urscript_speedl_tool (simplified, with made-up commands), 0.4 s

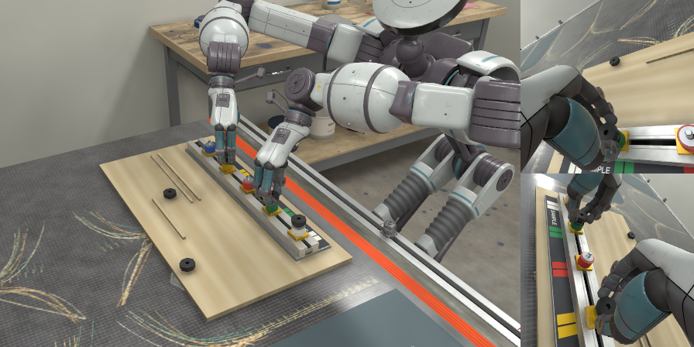R -78 714 1285, 0 100 -2, -8 -2 -100, 23, tips 21 36 153, 34 79 155, 9 79 154. L 35 714 1100, 0 100 -4, 52 3 85, 23, tips 22 -36 153, 35 -79 154, 8 -80 154. Base. Camera 806, 0 52 86, 100 -1 0

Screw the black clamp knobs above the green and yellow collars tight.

right: speedl(in_tool([-0.002, 0.002, 0.000, -0.01, -0.04, 1.32]), a=5)
right: rq_move(236)
right: set_thumb([0.000, 0.000, 0.000])
right: set_index([0.000, 0.000, 0.000])
right: set_middle([0.000, 0.000, 0.000])
left: speedl(in_tool([-0.002, 0.000, 0.000, 0.01, 0.06, 1.62]), a=5)
left: rq_move(238)
left: set_thumb([0.000, 0.000, 0.000])
left: set_index([0.000, 0.000, 0.000])
left: set_middle([0.000, 0.000, 0.000])
set_base([0.000, 0.000, 0.000])
